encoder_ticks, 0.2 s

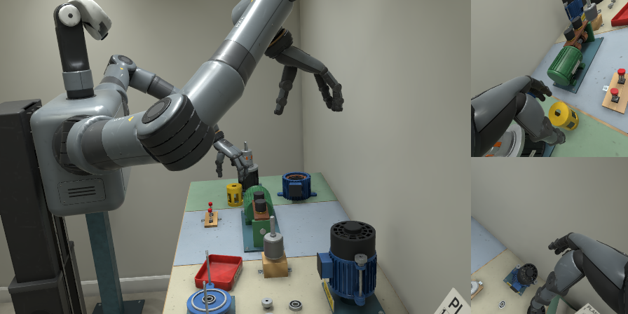R joints 79 75 -38 100 -100 94 -139, 541 -181 478, 0 0 -100, 100 0 0, 96, tips 17 -13 122, 29 106 123, 6 107 125, -18 107 121. L joints 14 110 -45 109 140 -27 -58, 445 459 114, 1 0 -100, -79 61 0, 78, tips 17 0 123, 28 -94 125, 6 -94 124, -13 -40 67. Torso joints 755. Camera 260 -1090 668, 13 95 -30, 99 -15 -7
2947,2902,1617,3191,905,3121,468,96,17,-13,122,29,106,123,6,107,125,-18,107,121,2212,3303,1539,3288,3639,1735,1385,78,17,0,123,28,-94,125,6,-94,124,-13,-40,67,755

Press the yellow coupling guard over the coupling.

2947,2902,1616,3191,905,3121,468,96,17,-13,122,29,106,124,6,107,125,-18,107,121,2212,3302,1539,3287,3639,1735,1385,77,17,0,123,28,-94,125,6,-94,124,-13,-41,66,755
